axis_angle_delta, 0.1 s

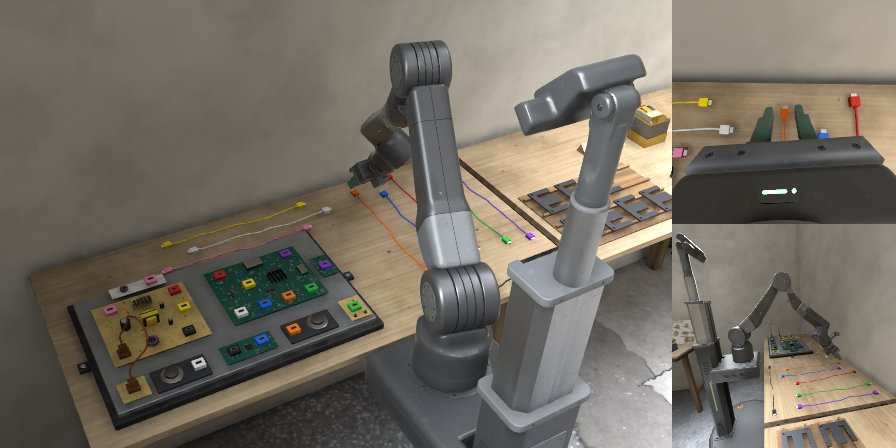R 690 -160 49, 63 8 -77, 11 -99 -1, 30. Base. Camera -761 731 1206, 69 -39 -61, -48 -88 2

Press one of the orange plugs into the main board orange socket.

position: 0.1 -0.1 -1.0; rotation: -0.65 0.11 0.75 0.4
base: 0.0 0.0 0.0
